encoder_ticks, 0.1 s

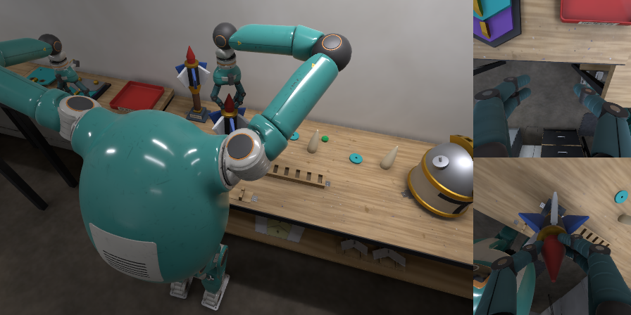R joints 122 58 -84 119 -62 85 -42, 337 -87 317, -5 -3 -100, 58 -81 -1, 23, tips 0 -21 145, 12 17 146, -12 23 147. L joints 87 115 -94 100 -74 71 -89, 333 574 198, 1 0 -100, 0 -100 0, 68, tips 0 43 146, 12 -42 147, -12 -42 147. Torso joints 471. Base. Camera -388 -339 948, 61 19 -77, 29 -96 0
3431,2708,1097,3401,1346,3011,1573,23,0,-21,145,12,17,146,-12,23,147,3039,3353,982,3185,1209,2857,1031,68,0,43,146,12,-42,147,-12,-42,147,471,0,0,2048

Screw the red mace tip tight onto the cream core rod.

3431,2709,1098,3402,1346,3011,1573,27,0,-23,146,12,20,146,-12,25,147,3039,3354,982,3186,1209,2858,1031,68,0,43,146,12,-42,147,-12,-42,147,471,0,0,2048
